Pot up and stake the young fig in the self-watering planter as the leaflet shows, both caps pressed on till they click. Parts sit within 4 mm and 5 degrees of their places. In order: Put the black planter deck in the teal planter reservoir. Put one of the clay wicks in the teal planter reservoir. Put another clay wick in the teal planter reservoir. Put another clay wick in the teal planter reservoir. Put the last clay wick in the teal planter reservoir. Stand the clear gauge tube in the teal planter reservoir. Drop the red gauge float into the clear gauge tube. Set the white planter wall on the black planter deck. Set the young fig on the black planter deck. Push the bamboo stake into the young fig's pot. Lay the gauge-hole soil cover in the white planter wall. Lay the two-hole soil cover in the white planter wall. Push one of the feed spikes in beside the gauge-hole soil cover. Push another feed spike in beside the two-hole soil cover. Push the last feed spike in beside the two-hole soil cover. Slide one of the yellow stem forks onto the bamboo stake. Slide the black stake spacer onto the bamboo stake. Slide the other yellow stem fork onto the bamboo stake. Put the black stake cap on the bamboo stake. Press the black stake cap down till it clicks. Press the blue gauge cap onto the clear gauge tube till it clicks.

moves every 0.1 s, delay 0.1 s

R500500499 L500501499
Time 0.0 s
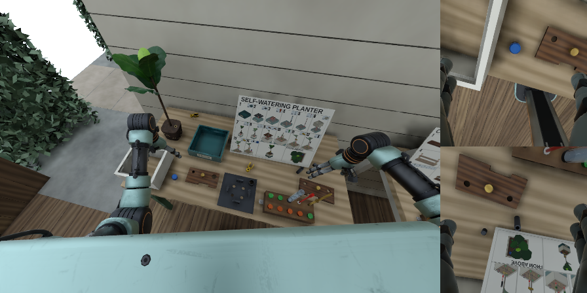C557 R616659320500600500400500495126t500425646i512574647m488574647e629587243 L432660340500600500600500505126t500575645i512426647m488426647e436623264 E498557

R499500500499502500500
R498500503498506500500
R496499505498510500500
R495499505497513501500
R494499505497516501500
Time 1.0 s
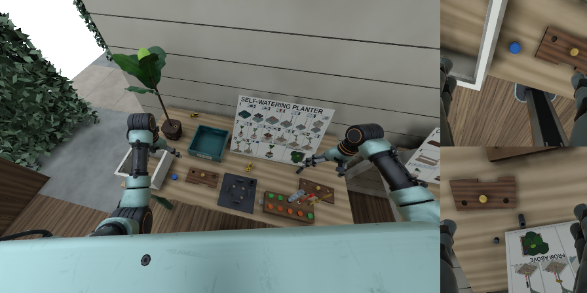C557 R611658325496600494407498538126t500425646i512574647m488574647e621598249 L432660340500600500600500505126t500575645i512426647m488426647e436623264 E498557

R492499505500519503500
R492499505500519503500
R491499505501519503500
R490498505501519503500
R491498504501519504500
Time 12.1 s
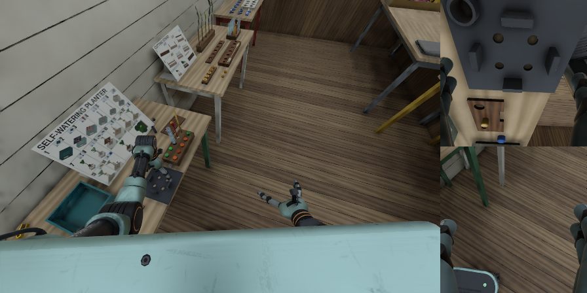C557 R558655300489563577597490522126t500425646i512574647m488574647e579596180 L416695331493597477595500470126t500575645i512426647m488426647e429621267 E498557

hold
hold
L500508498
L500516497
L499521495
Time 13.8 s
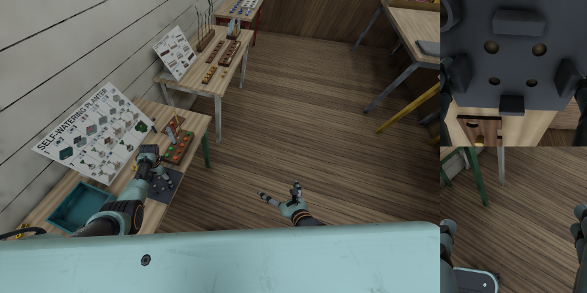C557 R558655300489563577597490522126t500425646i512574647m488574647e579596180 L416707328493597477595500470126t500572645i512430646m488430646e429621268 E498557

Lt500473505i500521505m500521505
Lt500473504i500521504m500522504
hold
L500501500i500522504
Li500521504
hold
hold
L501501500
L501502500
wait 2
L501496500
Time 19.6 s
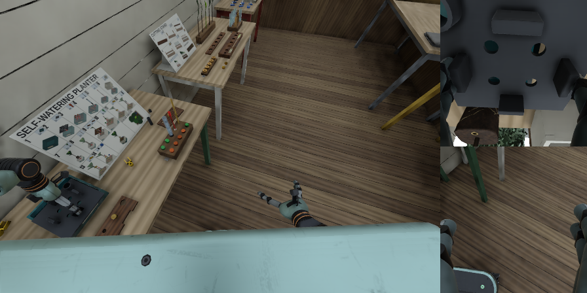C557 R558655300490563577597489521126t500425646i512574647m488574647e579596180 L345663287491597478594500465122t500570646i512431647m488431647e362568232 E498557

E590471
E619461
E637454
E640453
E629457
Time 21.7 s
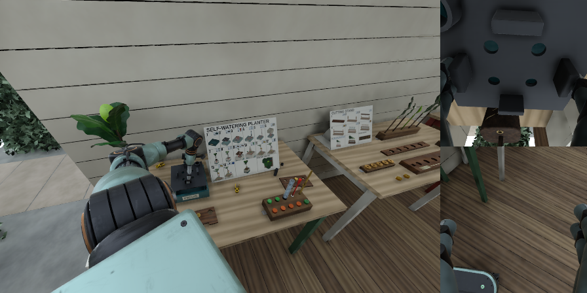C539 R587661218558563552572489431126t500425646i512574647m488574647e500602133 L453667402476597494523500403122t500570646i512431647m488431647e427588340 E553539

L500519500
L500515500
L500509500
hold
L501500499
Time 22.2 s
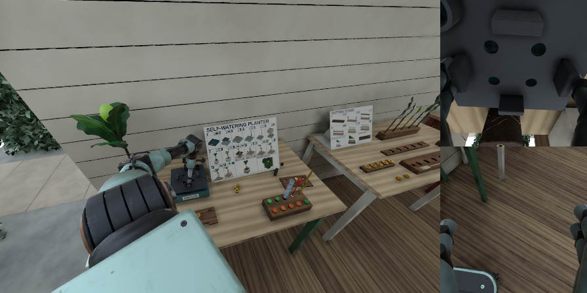C539 R587661218558563552572489431126t500425646i512574647m488574647e500602133 L452675403476597495523500403122t500570646i512431647m488431647e432596338 E553539

hold
L500500499500500501500
L500500500498500502500
L500501500496499503500
L501502500
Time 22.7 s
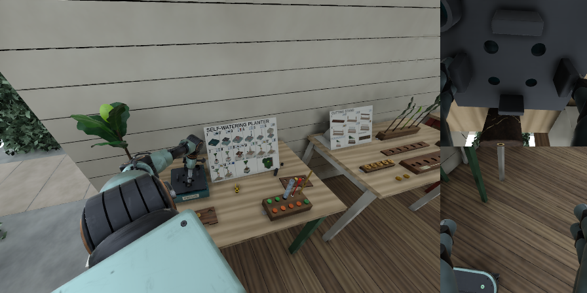C539 R587661218558563552572489431126t500425646i512574647m488574647e500602133 L452675403475596493523499403122t500570646i512431647m488431647e433596338 E553539

L501504499
L500504499
L501503500
L502501502
L503500503
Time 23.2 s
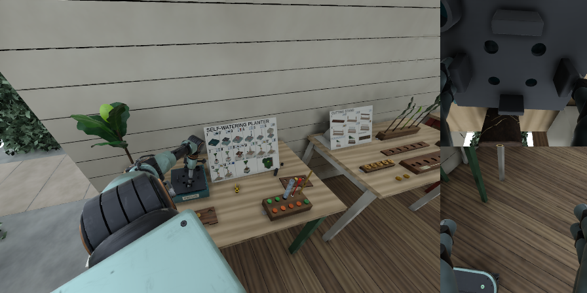C539 R587661218558563552572489431126t500425646i512574647m488574647e500602133 L453677403473596491524498403122t500570646i512431647m488431647e437599339 E553539

L502501502
L500502500501500500500
L500504499502500499500
L500505499503500499500
L499506498
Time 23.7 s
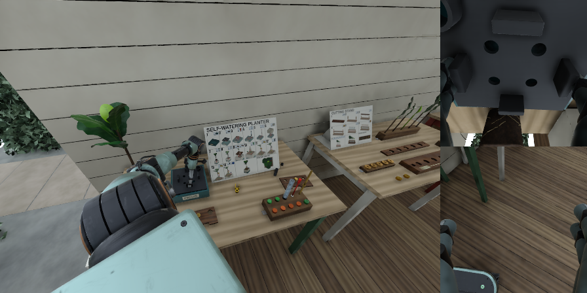C539 R587661218558563552572490431126t500425646i512574647m488574647e500602133 L453678404474596493523499403122t500570646i512431647m488431647e438600339 E553539

L499508498502500499500
L499509498
L500508499
L500505499
L501502499
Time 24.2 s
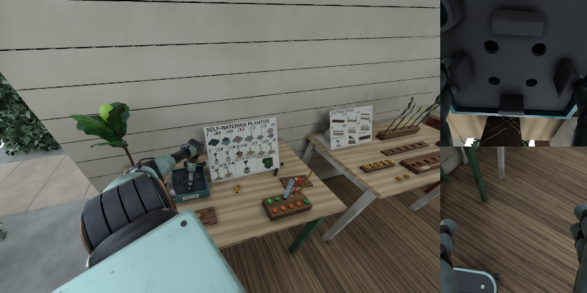C539 R587661218558563552572489431126t500425646i512574647m488574647e500602133 L453682403475597495523501403122t500570646i512431647m488431647e437601337 E553539

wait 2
L500501500t500481504i500516504m500516504
Lt500494502i500505502m500505502
Lt500501500i500499500m500499500
Lt500502500i500498500m500498500
Lt500502500i500498500m500498500
Lt500501501
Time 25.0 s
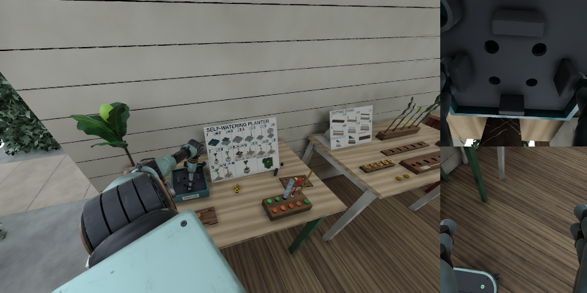C539 R587661218558563552572490431126t500425646i512574647m488574647e500602133 L453682403475597495523501403126t500574645i512428647m488428647e438601337 E553539

hold
hold
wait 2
L500499500t500498501
L502492500
L504484500
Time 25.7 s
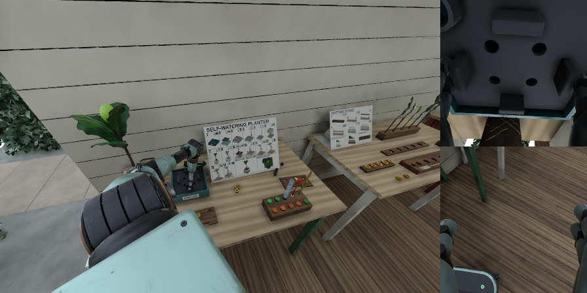C539 R587661218558563552572490431126t500425646i512574647m488574647e499602133 L453682404475597495523501403126t500574646i512427647m488427647e437601337 E553539

L506478500
L506478500t500501499
L504486500i500499500m500499500
hold
hold
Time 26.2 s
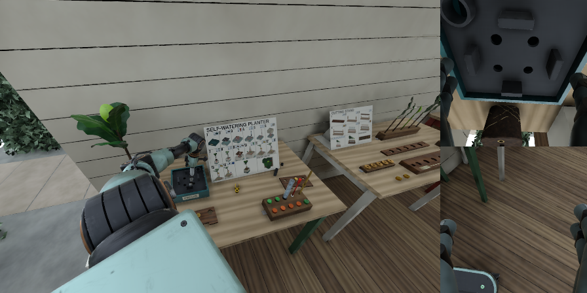C539 R587661218558563552572490431126t500425646i512574647m488574647e499602134 L455672404475597495523501403126t500574646i512427647m488427647e434596339 E553539

L500501500t500501500
L502500499t500496500i500504500m500504500
L510498495500499499500t500488500i500512500m500512500
L519496490500497499500i500512500
L528494485501496499500t500490499i500511499m500510499
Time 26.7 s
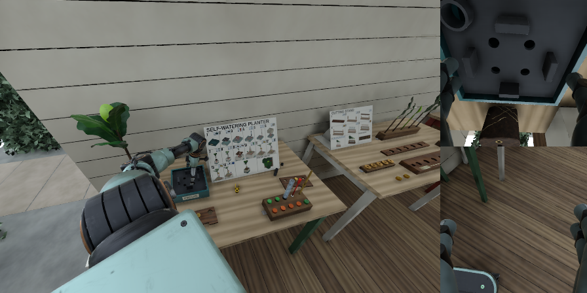C539 R587661218558563552572490431126t500425646i512574647m488574647e500602133 L458672403476597495524501403115t500566646i512435647m488435647e434596339 E553539

L535493483501495498500t500493500i500511500m500510500
L541494480501493497500t500494500i500511500m500511500
L544495480501492497500t500495500i500512500m500512500
L549496479501491497500t500494500i500512500m500511500
L549497480501491497500t500493500i500512500m500511500
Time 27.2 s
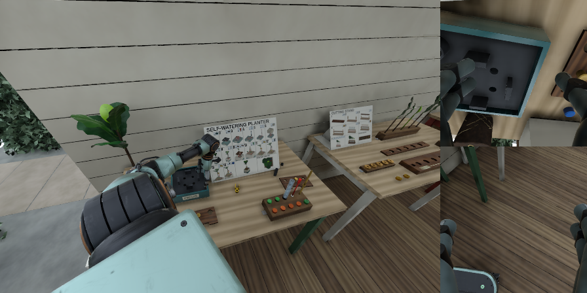C539 R587661218558563552572489431126t500425646i512574647m488574647e500602133 L478669393480598494535502406087t500556646i512452647m488451647e437601337 E553539

L551499480501491496500t500492500i500512500m500512500
L551500481501492497500t500491500i500512500m500512500
L550501481501492497500t500491500i500512500m500512500
L551502481502492497500t500491500i500512500m500512500
L550502481502492497500t500491500i500505500m500505500
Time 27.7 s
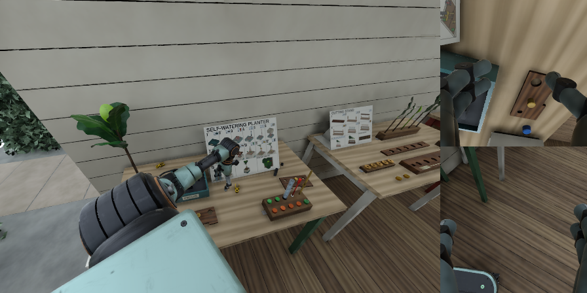C539 R587661218558563552572490431126t500425646i512574647m488574647e499602133 L504668383487599494550501413058t500543646i512469647m488468647e453613332 E553539

L550502481502493497500t500488500i500505500m500506500
L550503481502493497500t500488500i500502500
L549503481502493497500t500498500m500502500
L549503481502494497500t500494498i500506498m500507498
L549503480502494497500t500495500i500501500m500501500
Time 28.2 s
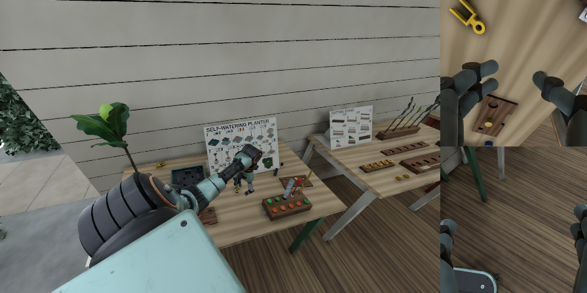C539 R587661218558563552572490431126t500425646i512574647m488574647e499602134 L530669374493600496561501421039t500531646i512476647m488475647e474620325 E553539

L549504478501494497500t500493499i500503499m500504499
L548503478502495497500t500488497i500507498m500507498
L545503478502495497500t500499500i500498500m500498500
L542503478502496498500i500496501m500496501
L537504479502496498500t500505502
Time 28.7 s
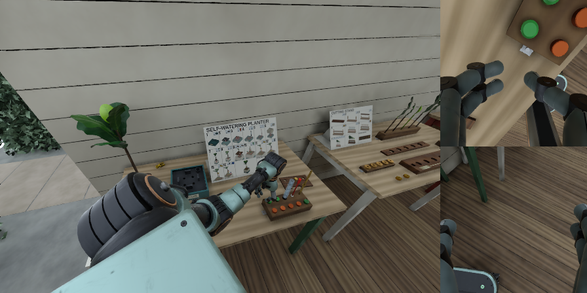C539 R587661218558563552572490431126t500425646i512574647m488574647e499602134 L555670363498600498568500427025t500521644i512480645m488480645e494621315 E553539

L530505480501497498500
L521508484501498498500
L514511489
L507515494501499499500
L502516498
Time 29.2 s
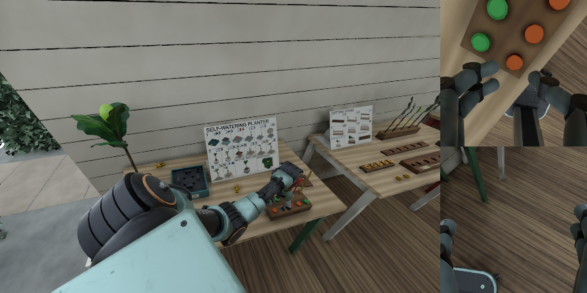C539 R587661218558563552572490431126t500425646i512574647m488574647e499602134 L568674355500600500571500430032t500525646i512476646m488476646e505620308 E553539

L500512499
hold
hold
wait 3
L498501500
hold
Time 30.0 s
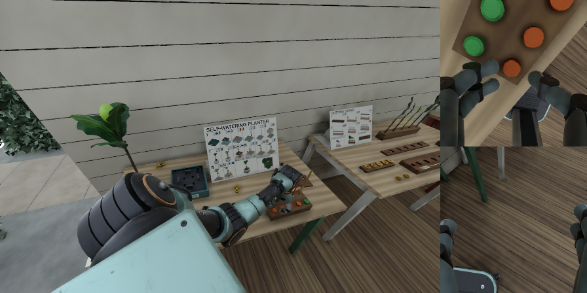C539 R587661218558563552572490431126t500425646i512574647m488574647e499602134 L569678355500600500571500430032t500525646i512476646m488476646e505620307 E553539

hold
hold
L500508499
L500515499
L500517499499500500500
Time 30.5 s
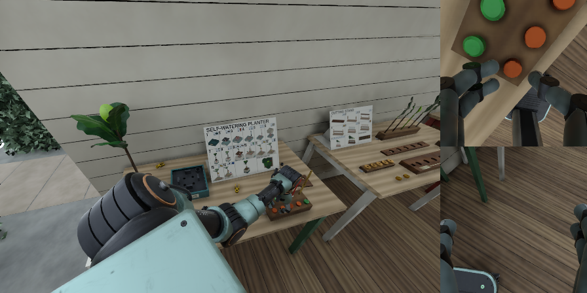C539 R587661218558563552572490431126t500425646i512574647m488574647e499602134 L568680354500600500571500430032t500525646i512476646m488476646e505620307 E553539

L500514500
L499509500
hold
hold
Lt500495500i500504500m500505500
hold
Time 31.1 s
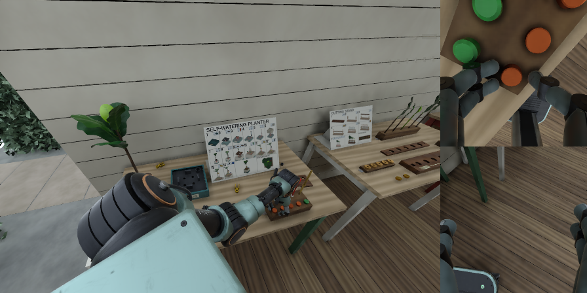C539 R587661218558563552572490431126t500425646i512574647m488574647e499602134 L569684355500600500571499430032t500525646i512476646m488476646e505620308 E553539

Lt500495500i500504500
Lt500495500i500504500m500505500
Lt500495500i500504500m500505500
L499502500t500494500i500504500
Lt500494500i500504500m500505500
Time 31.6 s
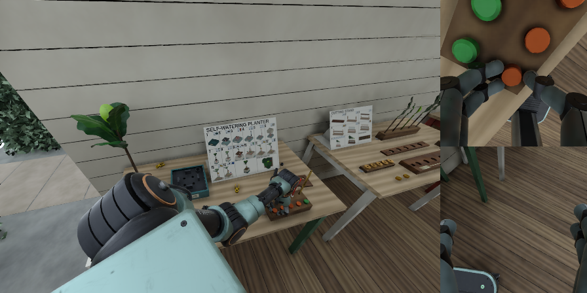C539 R587661218558563552572490431126t500425646i512574647m488574647e499602134 L569684354501600499571499430020t500519646i512482646m488483647e505620308 E553539

Lt500498499i500501500m500501500
Lt500496498i500503499m500503499
Lt500492497i500505498m500505498
Lt500490496i500506497m500506497
Li500506498m500506498
hold
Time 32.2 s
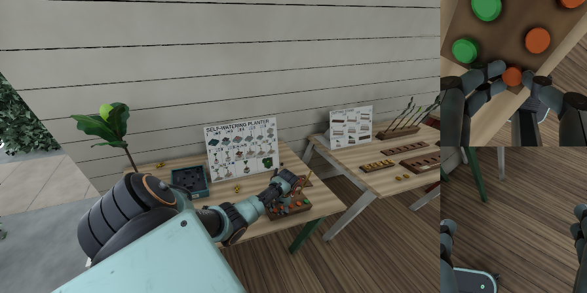C539 R587661218558563552572490431126t500425646i512574647m488574647e499602134 L569684354501600499571499430015t500517646i512483646m488485646e505620308 E553539

Li500507498m500506498
hold
hold
L499495500
L499489500
L500485500
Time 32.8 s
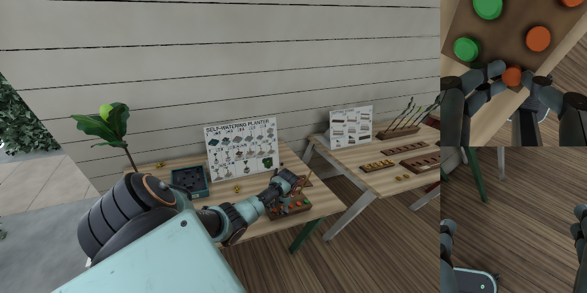C539 R587661218558563552572490431126t500425646i512574647m488574647e499602134 L568683354500600499571499430015t500516645i512483646m488485646e505620307 E553539

L500486499
L500485500
L499482500
L496481501
L492483503500499500500
